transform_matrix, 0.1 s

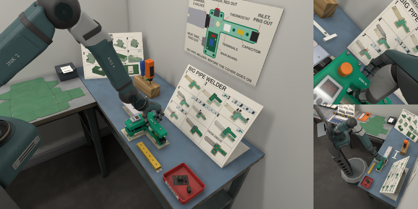R 435 -414 883, -1 -3 -100, 68 -73 2, 33, tips 16 20 124, 21 67 125, 4 67 126. Base. Camera -263 -524 1520, 79 11 -61, 14 -99 1
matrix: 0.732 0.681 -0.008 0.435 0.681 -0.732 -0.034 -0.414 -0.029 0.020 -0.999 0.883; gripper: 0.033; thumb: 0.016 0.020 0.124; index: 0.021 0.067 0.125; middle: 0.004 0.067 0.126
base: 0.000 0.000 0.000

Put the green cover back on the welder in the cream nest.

matrix: 0.729 0.684 0.001 0.439 0.684 -0.729 -0.036 -0.411 -0.024 0.027 -0.999 0.872; gripper: 0.018; thumb: 0.016 0.040 0.119; index: 0.021 0.055 0.122; middle: 0.004 0.060 0.123
